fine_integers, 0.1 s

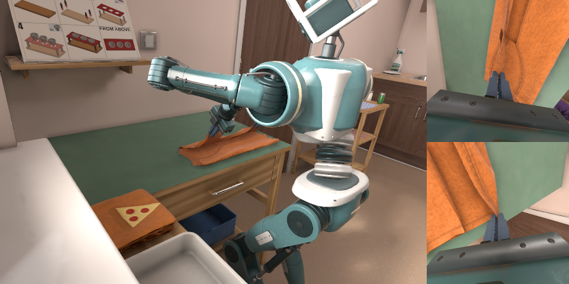R 455 -221 46, 55 -2 -84, 84 -2 55, 3. L 390 130 95, 56 0 -83, -83 3 -56, 4. Base. Camera -424 836 516, 69 -61 -39, -64 -77 7
45472,-22127,4641,19138,18574,5507,340,39026,13018,9465,-18503,19083,-5648,388,0,0,0

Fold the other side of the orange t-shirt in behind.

45428,-22102,4543,19141,18571,5506,542,38907,13086,9024,-18574,19169,-5512,637,-3,0,0
